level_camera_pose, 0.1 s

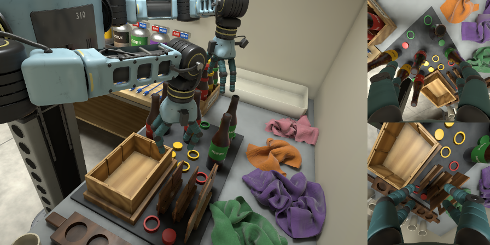R 19 383 436, 0 100 0, 96 0 27, 52, tips 19 -33 131, 19 36 131, -19 36 131, -19 -36 131. L 138 307 676, 0 100 1, 45 1 -89, 112, tips 19 66 131, 19 -66 131, -19 -66 131, -19 66 131. Base. Camera 608, 6 59 81, 99 -11 0
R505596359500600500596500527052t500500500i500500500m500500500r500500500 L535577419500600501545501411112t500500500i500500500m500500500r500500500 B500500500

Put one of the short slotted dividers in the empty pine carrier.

R505606358501600500600499492031t500512500i500488500m500488500r500512500 L534578409500600500545500411112
